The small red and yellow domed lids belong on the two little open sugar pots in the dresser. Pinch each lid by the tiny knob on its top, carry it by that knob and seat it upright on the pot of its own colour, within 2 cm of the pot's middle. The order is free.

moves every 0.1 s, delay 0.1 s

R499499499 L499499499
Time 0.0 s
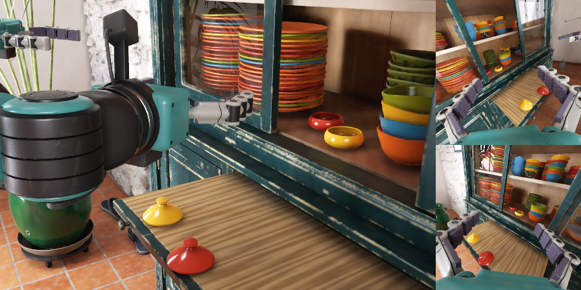C520 R495534383535507593593505465116e415456342 L427528473599507486486501401116e372456411

R499501499e501502500 L499501499e500502501
R499507499e500509500 L499508499e500509501
R499516500e501518500 L499517500e500518501
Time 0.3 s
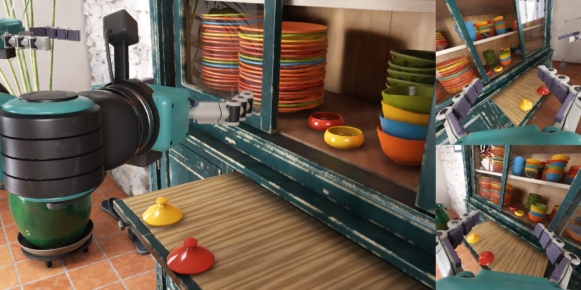C520 R495534383535507593593505465116e415456342 L427528473599507486486501401116e372457411

R499526500e506525498 L499526500e499525505
R499532500e513528496 L499532500e499528509
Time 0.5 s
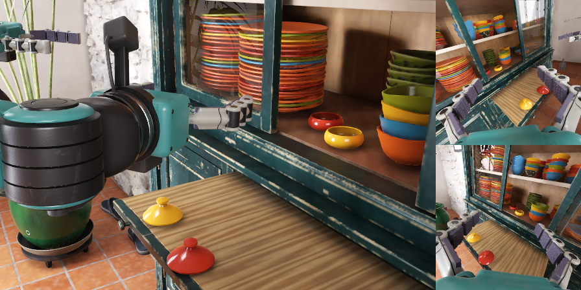C520 R495537383535507593593505465116e415460342 L427532473599507486486501401116e372460412

R499532499e512528496 L499531499e499528507
R500530499e508528497 L499529499e499528505
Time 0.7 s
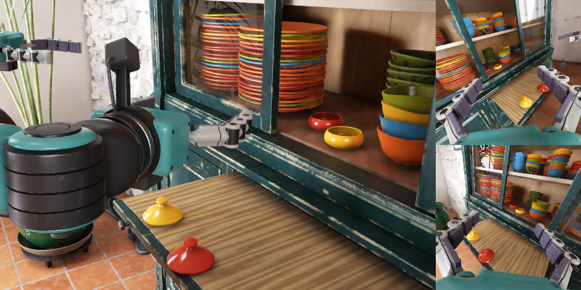C520 R495544383535507593593505465116e418465341 L427539473599507486486501401116e371465414

R499527499e502528499 L499527499e500528500
R499524499e495528502 L499524499e500528495
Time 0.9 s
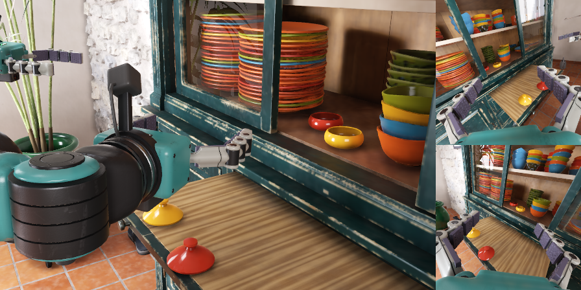C520 R495548383535507593593505465116e418469341 L427542473599507486486501401116e371469414

R499517499e485526505 L499518499e501526489
Re487517504
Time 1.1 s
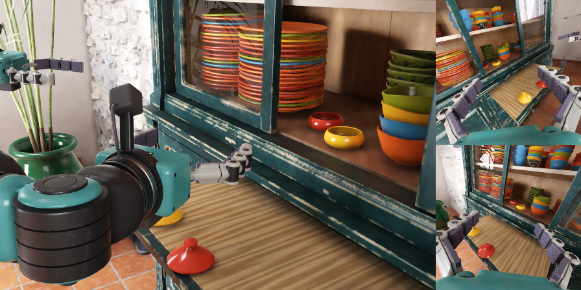C520 R495553383535507593593505465116e417474341 L427547473599507486486501401116e371474413

hold
hold
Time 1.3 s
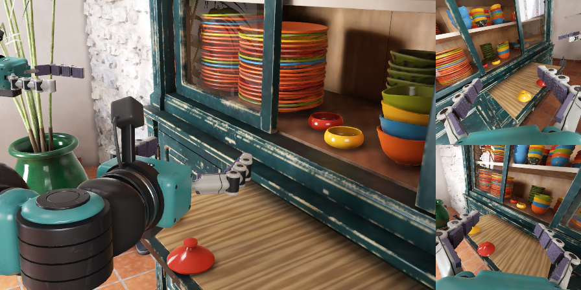C520 R495554383535507593593505465116e414476342 L427548473599507486485501401116e372476411

R499500500
hold
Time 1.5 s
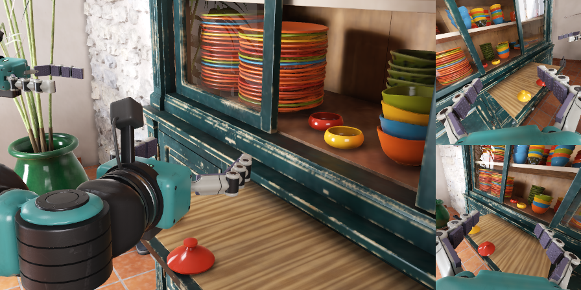C520 R495554383535507593593505465116e414476342 L427548473599507486486501401116e372476411

hold
R498505504497498500460
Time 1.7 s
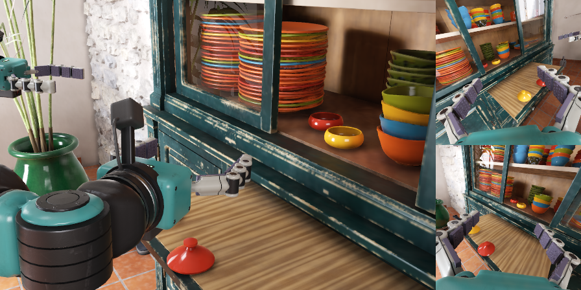C520 R495554383535507593593505465116e414476342 L427548473599507486486501401116e372476411

R497513509493495500460
R496523517488492501460
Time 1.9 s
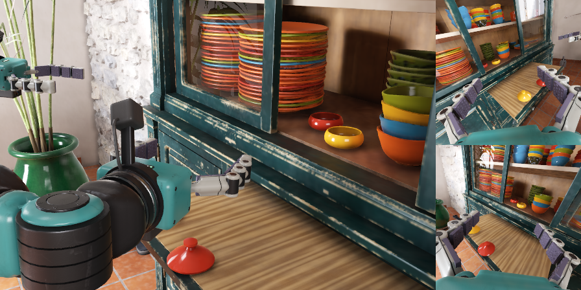C520 R495555384534508594594504465116e415476342 L427548473599507486486501401116e372476411

R495530522484489501460
R494535526481487501460
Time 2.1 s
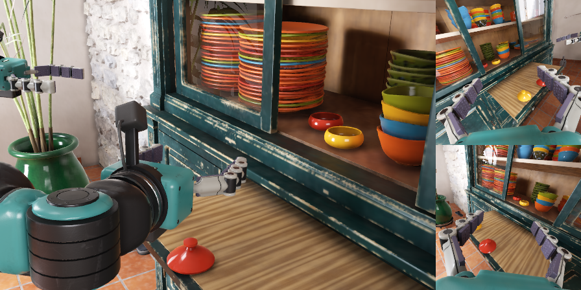C520 R494559387530515594595503470081e416476341 L427548473599507486486501401116e372476411

R493537527480486501473
R493538527480486502500
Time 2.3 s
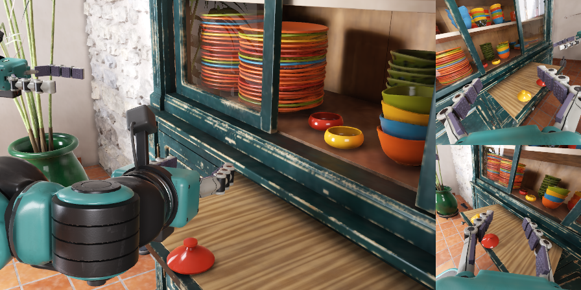C520 R494565391523525594597500477050e418476341 L427548473599507486486501401116e372476411

R493538527480487502500
R493537526479487501500
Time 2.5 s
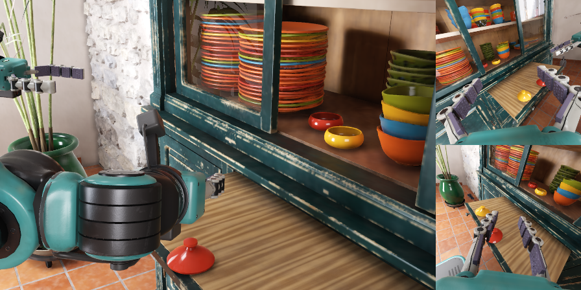C520 R492571396515535592599499484048e421476341 L427548473599507486486501401116e372476411

R493537526479486501500
R493537526480486501500
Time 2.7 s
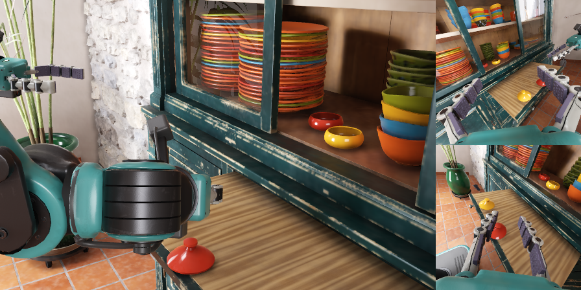C520 R491579401506548587600498494048e423476342 L427548473599507486486501401116e372476411

R494536525481487501500
R495530521484489501500
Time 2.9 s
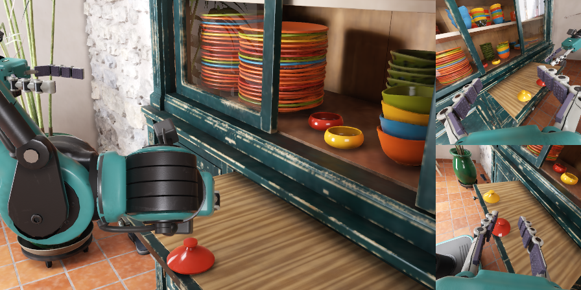C520 R490584405501555583600498500048e428476343 L427548473599507486486501401116e372476411

R496523516487492501500
R497513509492495501500
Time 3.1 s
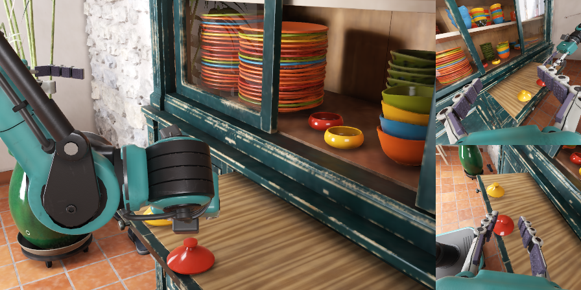C520 R490589408495563578600499506048e431477345 L427548473599507486486501401116e372476411

hold
hold
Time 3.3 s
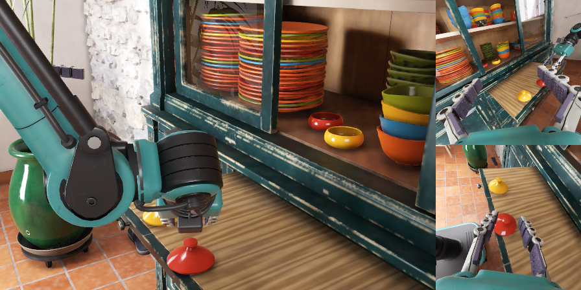C520 R489591410493566575600500509048e432477345 L427548473599507486486501401116e372476411

R499499500
hold
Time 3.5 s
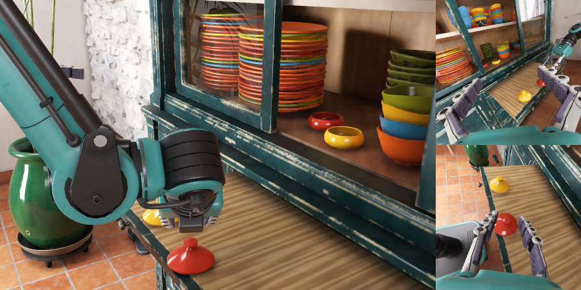C520 R489592410493567574600500510048e432477345 L427548473599507486486501401116e372476411

hold
R499503503
R499509506
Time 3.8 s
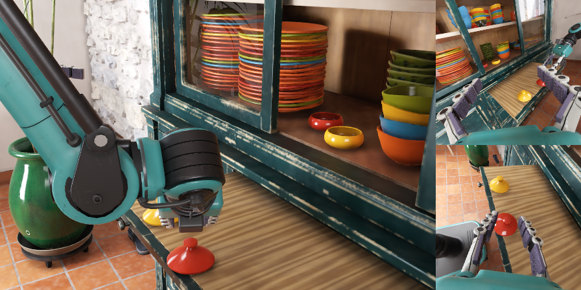C520 R489592410493567574600500510048e432477345 L427548473599507486486501401116e372476411

R499517510
R499522513
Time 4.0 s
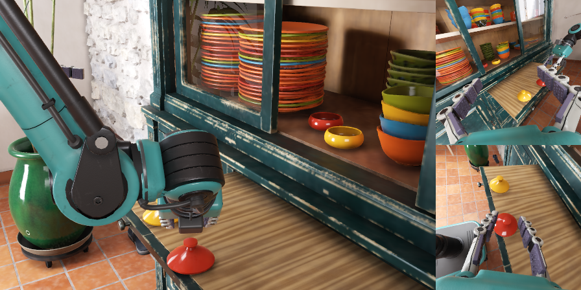C520 R489594412493567574600500509048e436478347 L427548473599507486486501401116e372476411

R499522511
R499520507
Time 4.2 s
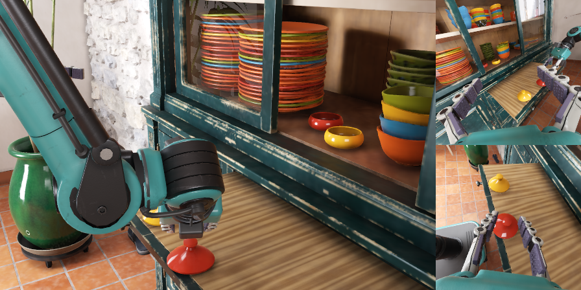C520 R489599414493566574600500509048e442480349 L427548473599507486486501401116e372476411

R498517503
R499513501499500500460
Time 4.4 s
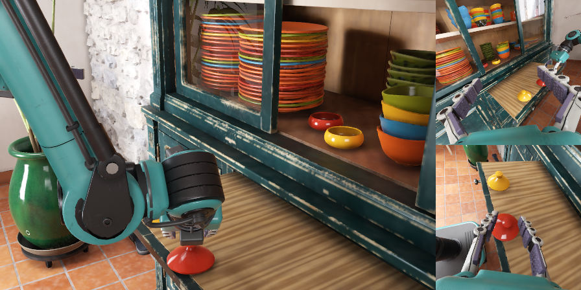C520 R489601415493566574600500509048e446481351 L427548473599507486486501401116e372476411

R499508501499500500460
R500503501499500500460
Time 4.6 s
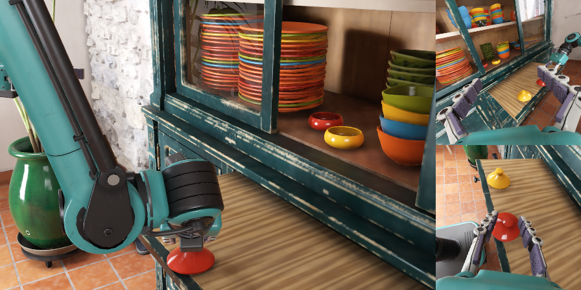C520 R489604415493567574600500509035e448482352 L427548473599507486486501401116e372476411

R499500500500500500465
hold
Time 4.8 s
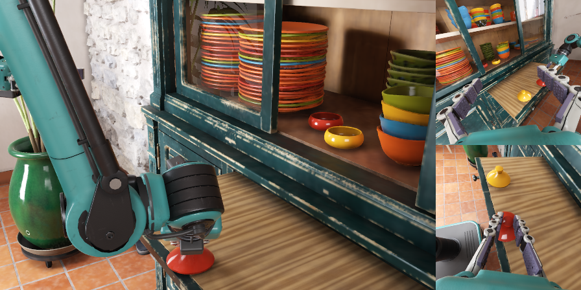C520 R489604415493567574600500509023e449482352 L427548473599507486486501401116e372476411

hold
hold
hold
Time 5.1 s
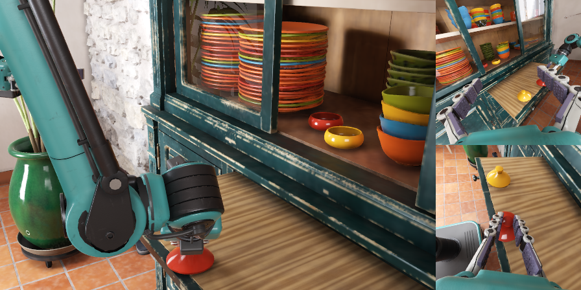C520 R489604415493567574600500509023e449482352 L427548473599507486486501401116e372476411

hold
R499491500
R499482500500502500500
R499466500500504499500
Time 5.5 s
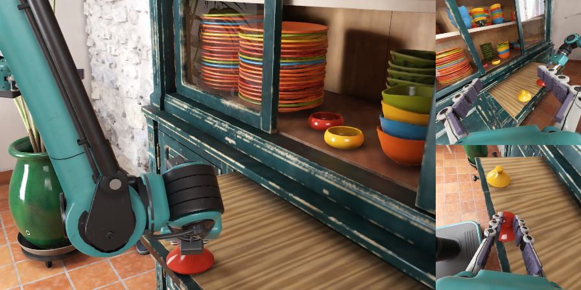C520 R489603416493567574600501509023e446481351 L427548473599507486486501401116e372476411

R500453500500507499500
R501441502501509499500
